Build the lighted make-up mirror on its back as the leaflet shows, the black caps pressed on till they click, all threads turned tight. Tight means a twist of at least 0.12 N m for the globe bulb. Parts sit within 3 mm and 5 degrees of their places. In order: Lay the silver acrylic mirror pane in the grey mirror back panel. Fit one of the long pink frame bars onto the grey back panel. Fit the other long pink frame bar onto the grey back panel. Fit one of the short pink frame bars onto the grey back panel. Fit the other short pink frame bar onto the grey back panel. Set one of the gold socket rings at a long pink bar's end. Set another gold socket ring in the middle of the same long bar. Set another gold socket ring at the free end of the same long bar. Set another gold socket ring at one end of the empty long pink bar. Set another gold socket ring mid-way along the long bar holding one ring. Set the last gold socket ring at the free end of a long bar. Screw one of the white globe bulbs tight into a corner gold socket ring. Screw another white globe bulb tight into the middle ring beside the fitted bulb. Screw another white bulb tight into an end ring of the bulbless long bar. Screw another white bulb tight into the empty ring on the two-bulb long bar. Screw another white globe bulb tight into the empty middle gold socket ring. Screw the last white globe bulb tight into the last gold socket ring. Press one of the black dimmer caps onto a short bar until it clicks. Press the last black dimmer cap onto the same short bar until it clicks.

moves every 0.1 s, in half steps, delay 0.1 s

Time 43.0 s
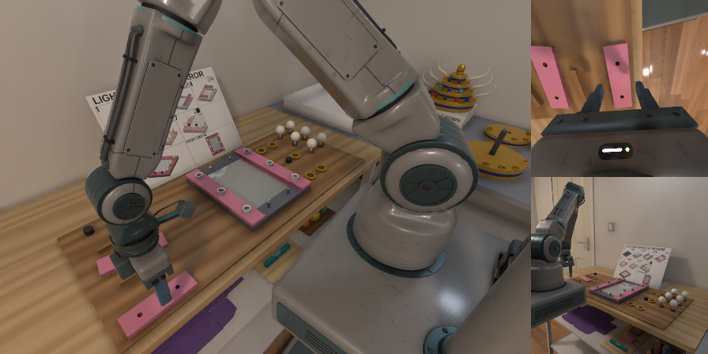C536 R449616327500600500570500429058e491485356

R500510500500498500500
hold
hold
hold
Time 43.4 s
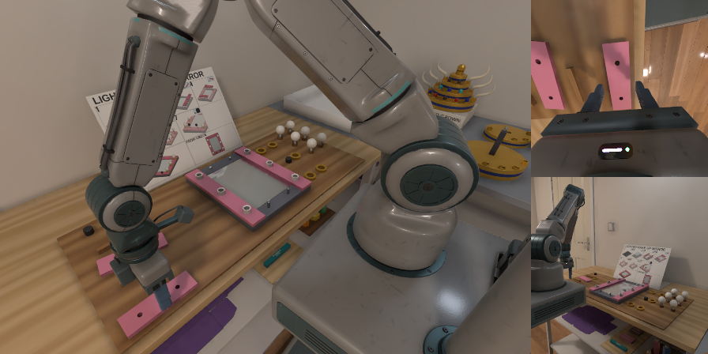C536 R449618327500600500571500430058e490486356

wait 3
R500520500500498500500
R500538498
R500542498
R500528498
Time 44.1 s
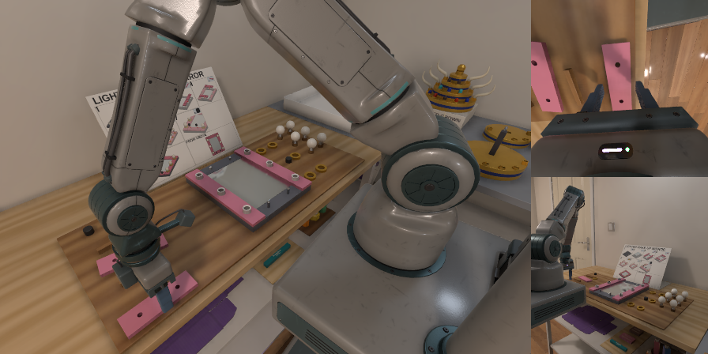C536 R449622327500600500572500430058e487489355

R500514500
R500504500
hold
R502500500500500500460
